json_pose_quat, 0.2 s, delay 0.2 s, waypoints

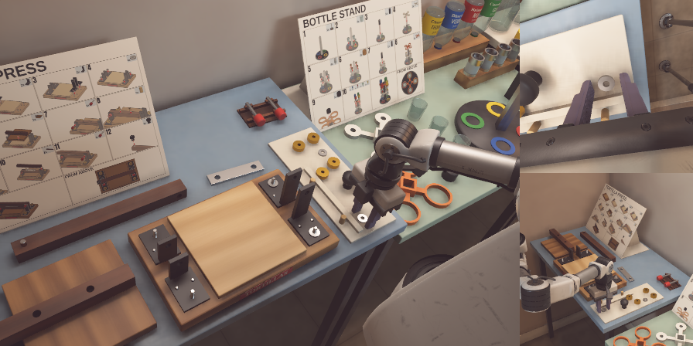R 548 -212 822, 0 0 -100, -100 0 0, 36. Base. Camera 145 398 1666, 53 -41 -74, -50 -86 12
{"arm": {"position": [0.548, -0.212, 0.822], "rotation": [0.002, 0.709, -0.705, -0.001], "gripper": 0.036}, "base": [0.000, 0.000, 0.000]}

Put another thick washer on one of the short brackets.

{"arm": {"position": [0.548, -0.212, 0.821], "rotation": [0.002, 0.709, -0.705, 0.000]}}
